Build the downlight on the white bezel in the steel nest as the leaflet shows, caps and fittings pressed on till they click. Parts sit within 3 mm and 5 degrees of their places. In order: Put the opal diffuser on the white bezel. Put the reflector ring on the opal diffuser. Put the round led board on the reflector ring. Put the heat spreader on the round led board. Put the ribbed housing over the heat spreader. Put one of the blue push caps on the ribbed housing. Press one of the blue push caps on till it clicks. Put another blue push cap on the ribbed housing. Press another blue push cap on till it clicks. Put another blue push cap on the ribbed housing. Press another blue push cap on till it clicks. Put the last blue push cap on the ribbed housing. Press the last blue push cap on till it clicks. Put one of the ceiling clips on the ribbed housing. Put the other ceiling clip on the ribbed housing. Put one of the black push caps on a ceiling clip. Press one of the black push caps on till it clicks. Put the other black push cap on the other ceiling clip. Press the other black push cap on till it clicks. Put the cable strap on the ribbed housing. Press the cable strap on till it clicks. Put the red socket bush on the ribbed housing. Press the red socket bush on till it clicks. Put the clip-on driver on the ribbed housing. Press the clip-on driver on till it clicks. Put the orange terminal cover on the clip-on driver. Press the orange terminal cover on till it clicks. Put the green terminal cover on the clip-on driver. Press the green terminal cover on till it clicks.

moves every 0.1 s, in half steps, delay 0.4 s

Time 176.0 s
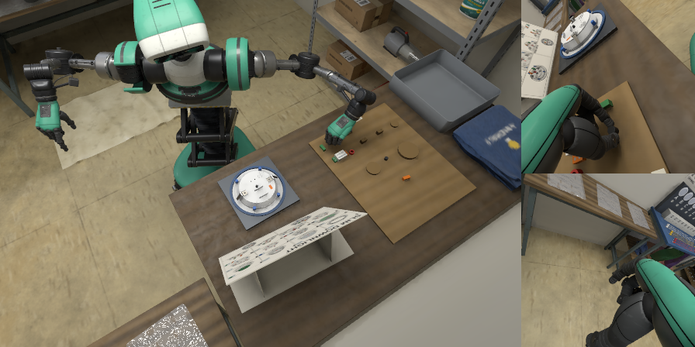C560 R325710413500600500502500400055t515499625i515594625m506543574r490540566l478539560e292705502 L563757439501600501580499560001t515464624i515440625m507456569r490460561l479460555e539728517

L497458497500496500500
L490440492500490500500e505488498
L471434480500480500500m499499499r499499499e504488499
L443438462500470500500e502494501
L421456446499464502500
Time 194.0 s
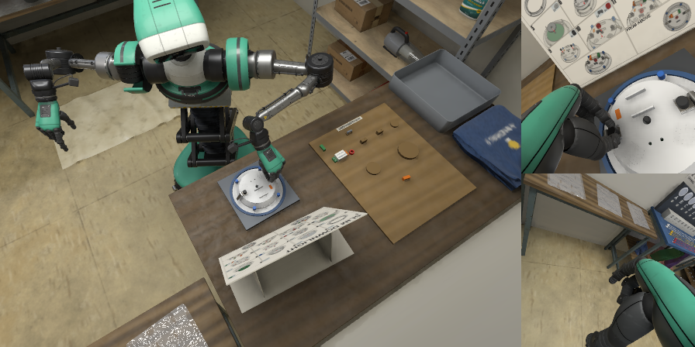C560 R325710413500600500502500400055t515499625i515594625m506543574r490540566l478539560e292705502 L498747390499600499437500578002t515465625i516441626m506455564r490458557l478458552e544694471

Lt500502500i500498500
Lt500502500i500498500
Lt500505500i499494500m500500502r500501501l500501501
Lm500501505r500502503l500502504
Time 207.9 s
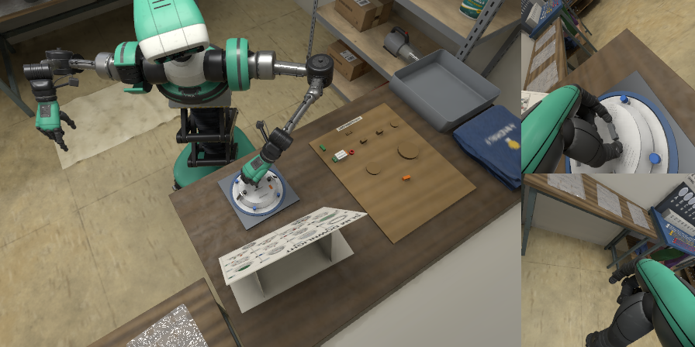C560 R325710413500600500502500400055t515499625i515594625m506543574r490540566l478539560e292705502 L483748390499600503585499552020t514477625i515429626m507456567r491460560l478461555e545697473

Lm500500502
Ll501500501
hold
hold
L500492500
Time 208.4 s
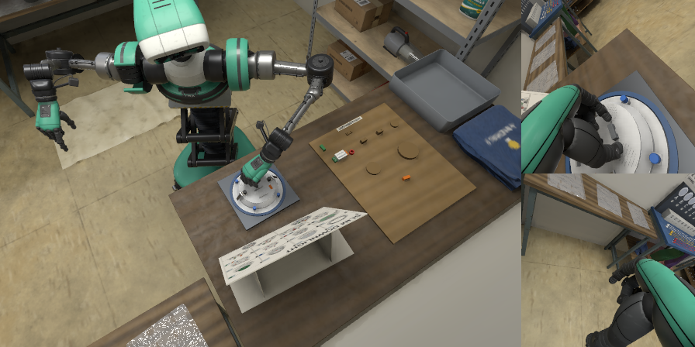C560 R325710413500600500502500400055t515499625i515594625m506543574r490540566l478539560e292705502 L483748390499600503585499552020t514478625i515428626m506457574r490460565l478461559e545697473

L500484500
L499480502496500499500
L501482503492500497500
L512488508
L523494512
L529500514
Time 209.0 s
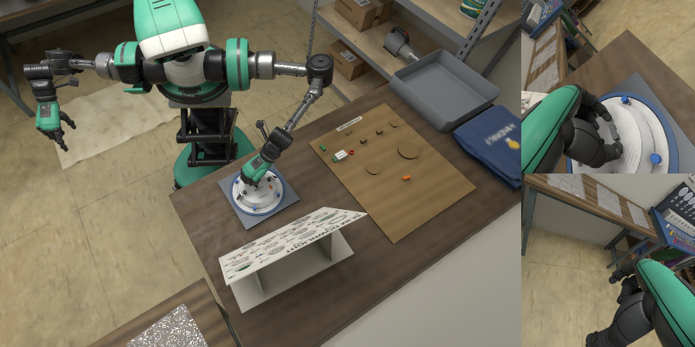C560 R325710413500600500502500400055t515499625i515594625m506543574r490540566l478539560e292705502 L483746390499600503585499552020t514478625i515428626m506456574r490460566l479461560e545696473

L525502513
L514504507
L506508502
L502514501
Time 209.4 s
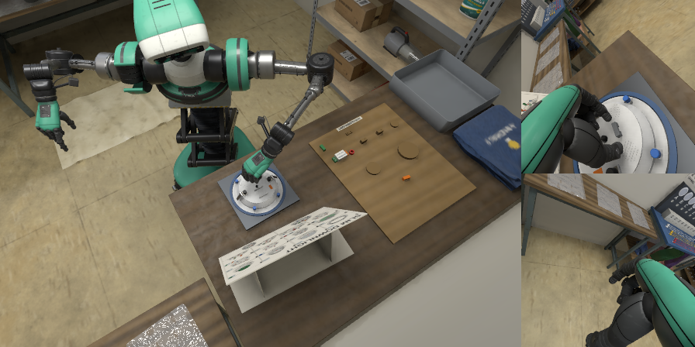C560 R325710413500600500502500400055t515499625i515594625m506543574r490540566l478539560e292705502 L486744392500600500585500552020t514478625i515428626m506456574r490460566l479461560e546698477

L500516500
L500520500501500498500
L502526501
L504526501i500499500
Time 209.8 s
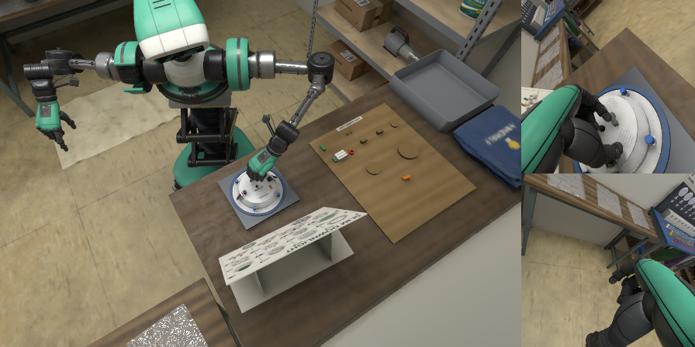C560 R325710413500600500502500400055t515499625i515594625m506543574r490540566l478539560e292705502 L489745393500600500585500552020t514478625i515428626m506456574r490460566l479461560e547699479

hold
L504524501503500497500
Li500498501
L504520501i500497501
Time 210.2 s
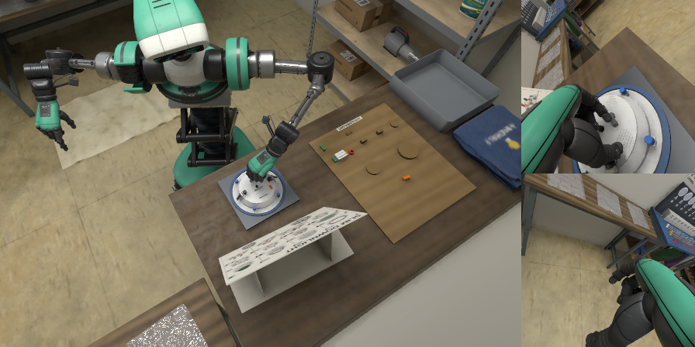C560 R325710413500600500502500400055t515499625i515594625m506543574r490540566l478539560e292705502 L488746393499600498585501552019t514478625i515430625m506456574r490460566l479461560e547700479

L504508501i499497501
L508494503i499496501
L520476509503496497500i499497501
L539460515501490498500t501499500i500500501
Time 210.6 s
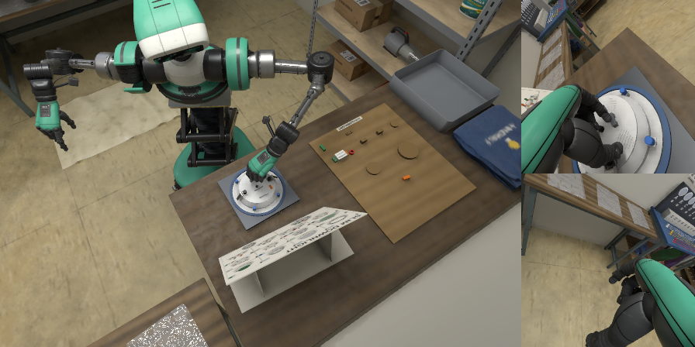C560 R325710413500600500502500400055t515499625i515594625m506543574r490540566l478539560e292705502 L488746393499600498585502552019t514478625i515430624m506456574r490460566l479461560e547700479

L565462526501482498500i500502500
L588474532501478498500i500503500
L600486536500476500500e503536565
L602494535502476501500
